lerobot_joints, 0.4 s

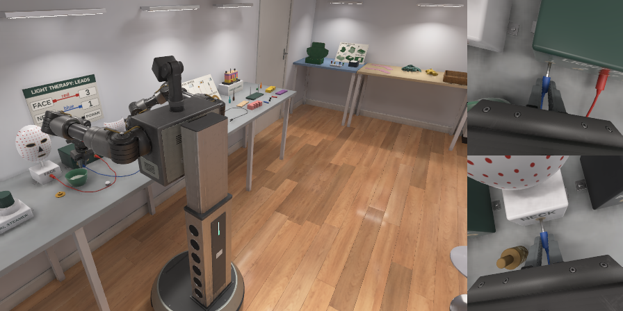R joints 95 10 -123 72 -47 -11 -30, 709 -122 42, 47 4 -88, 8 -100 0, 13. L joints 96 16 -122 74 -54 -5 -25, 683 198 41, 34 3 -94, 9 -100 0, 13. Torso joints 742. Base. Camera -859 759 909, 54 -68 -49, -78 -62 1
{"right_j1.pos": 94.7, "right_j2.pos": 9.6, "right_j3.pos": -122.8, "right_j4.pos": 72.0, "right_j5.pos": -46.5, "right_j6.pos": -10.9, "right_j7.pos": -29.5, "right_grip.pos": 12, "left_j1.pos": 96.0, "left_j2.pos": 16.3, "left_j3.pos": -121.9, "left_j4.pos": 74.3, "left_j5.pos": -53.8, "left_j6.pos": -4.8, "left_j7.pos": -24.6, "left_grip.pos": 12, "t1.pos": 742.4, "forward.pos": 0.0, "left.pos": 0.0, "turn_left.pos": 0.0}

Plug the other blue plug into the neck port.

{"right_j1.pos": 93.7, "right_j2.pos": 8.3, "right_j3.pos": -123.0, "right_j4.pos": 67.1, "right_j5.pos": -45.0, "right_j6.pos": -9.1, "right_j7.pos": -31.9, "right_grip.pos": 0, "left_j1.pos": 95.2, "left_j2.pos": 14.8, "left_j3.pos": -122.4, "left_j4.pos": 69.4, "left_j5.pos": -52.6, "left_j6.pos": -3.3, "left_j7.pos": -27.1, "left_grip.pos": 0, "t1.pos": 742.4, "forward.pos": 0.0, "left.pos": 0.0, "turn_left.pos": 0.0}
